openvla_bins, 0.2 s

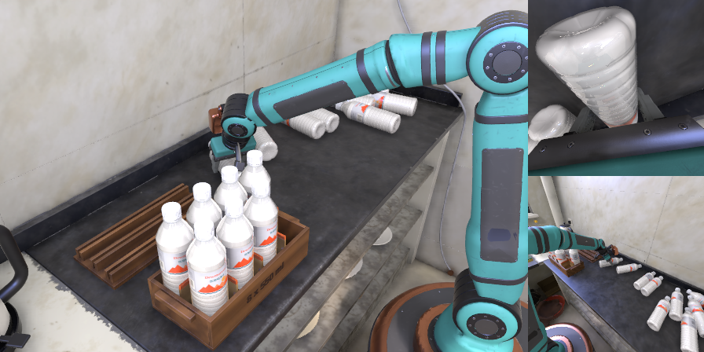R -101 -31 1219, -21 49 84, -90 23 -36, 63. Camera 676, 1 -83 -55

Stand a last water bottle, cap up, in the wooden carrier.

133 127 122 128 128 128 130
